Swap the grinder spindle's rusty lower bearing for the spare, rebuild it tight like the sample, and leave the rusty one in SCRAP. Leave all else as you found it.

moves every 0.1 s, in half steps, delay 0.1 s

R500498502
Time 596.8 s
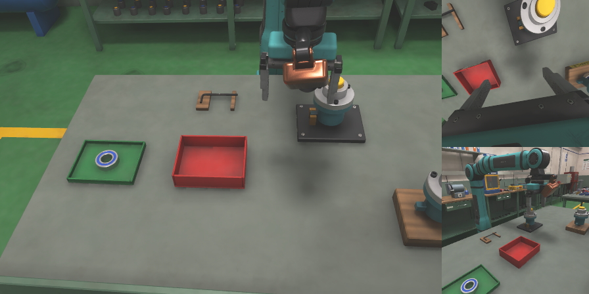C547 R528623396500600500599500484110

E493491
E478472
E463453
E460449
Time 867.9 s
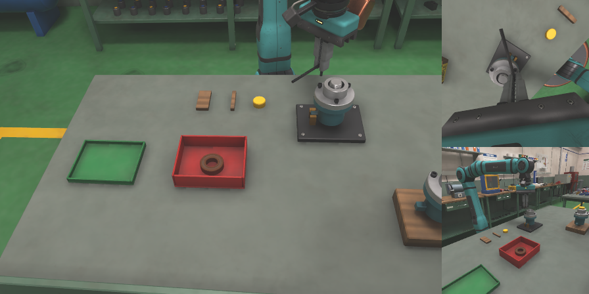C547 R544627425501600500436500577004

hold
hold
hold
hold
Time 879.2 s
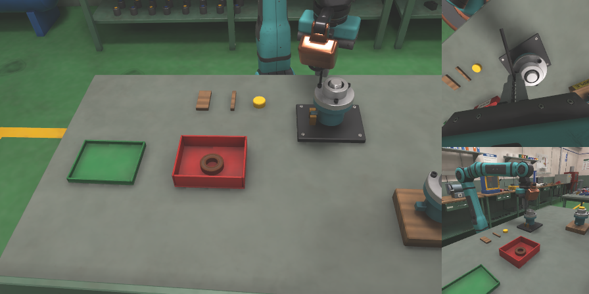C547 R545632426499600499595500469004

R496498500500364500500
R496498500500362500500
R498498499501362498500
R498498499501362498500
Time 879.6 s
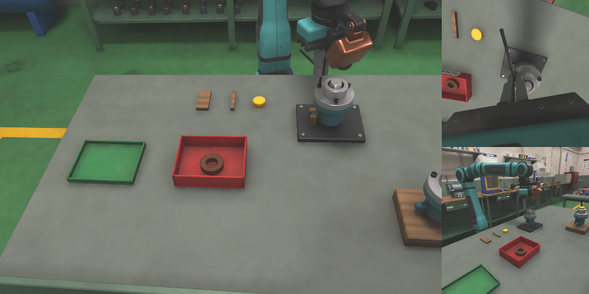C547 R544632426500600499588500547004

R498500499500364500500
R499500498500364500500
R499500498500362500500
R499498498500362500500
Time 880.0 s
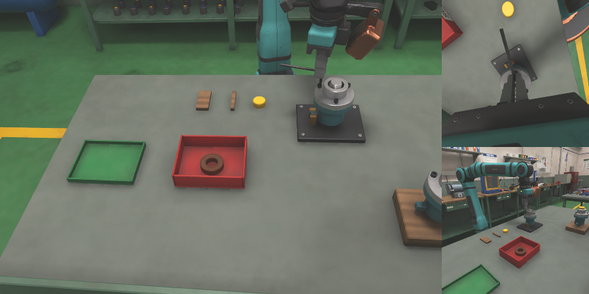C547 R544632425501600500528500596004

R500498498500362500500
R500498498500362500500
R503500499500364500500
R503504499499400502500
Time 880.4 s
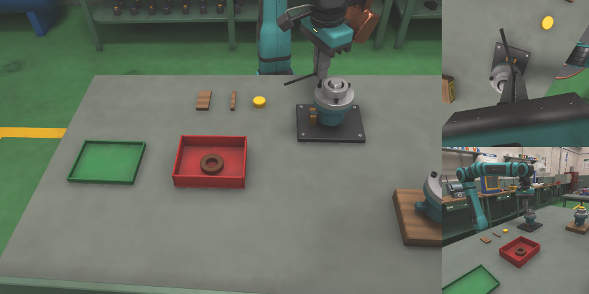C547 R544632425501600500450500587004

R501508501500444503500
hold
R501504502500494500500
hold
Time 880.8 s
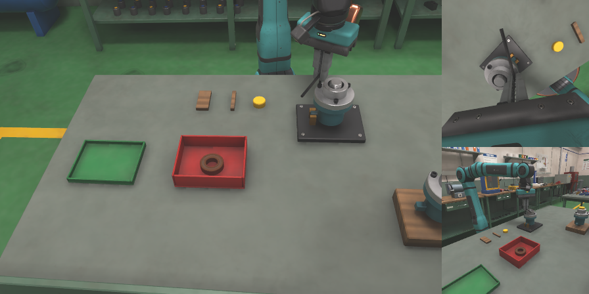C547 R544633424500600501417499556004

hold
hold
R499500503500546500500
R498500504500592500500
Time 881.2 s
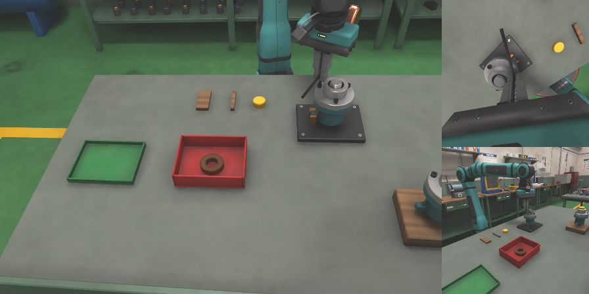C547 R544633424500600501418500557004

R496500505500628500500
R497500506500638500500
R498500506500640500500
R500500506500640500500
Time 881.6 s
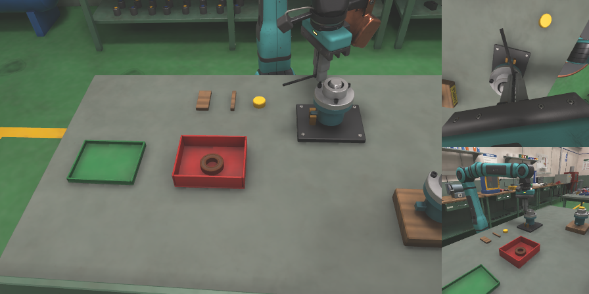C547 R544634425500600501474499597004

R501500506498640500500
R502500506498642500500
R502500506498642501500
R503500505500642500500
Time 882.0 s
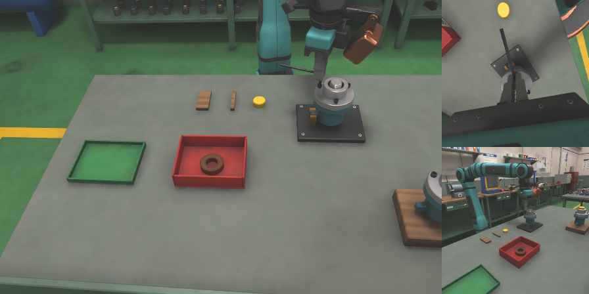C547 R544634426500600500562500578004

R504500505500640500500
R505500504500640500500
R505500503499640502500
R506500502499642502500
